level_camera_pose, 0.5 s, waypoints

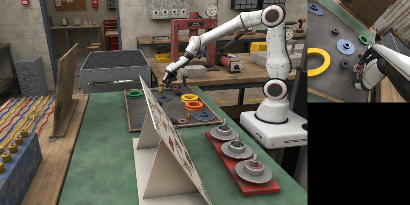R 118 468 1387, 1 100 -1, -99 1 -12, 19, tips 25 39 155, 25 94 156, 9 64 89, -14 61 80, -31 59 72. Base. Camera 501, -1 37 93, 100 3 0
R530617597501600499401501488019t500500500i500500500m500500500r500500500l500500500 B500500500

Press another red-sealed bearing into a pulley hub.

R530619597501600499401501488004t499509497i502491497l501500500
